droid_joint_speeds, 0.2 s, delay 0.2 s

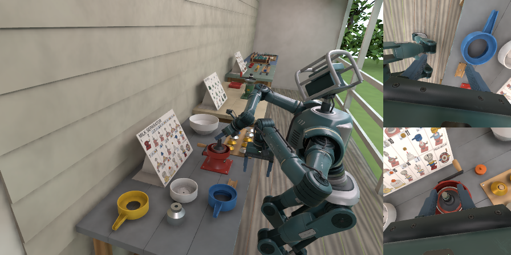R joints 107 7 -104 101 -118 91 109, 511 2 905, 68 -19 -71, -25 -97 2, 44. L joints 97 84 -74 139 108 -104 -31, 273 302 921, 1 -1 -100, 100 2 1, 85. Torso joints 261. Base. Camera 245 1236 1497, 30 -86 -40, -94 -35 4

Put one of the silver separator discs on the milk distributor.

[0.04, 0.51, 0.25, 0.32, 0.54, 0.15, -0.10, 0.30, 0.00, 0.00, 0.00, 0.00, 0.00, 0.00, 0.00, 0.23, 0.000, 0.000, 0.000, 0.00]
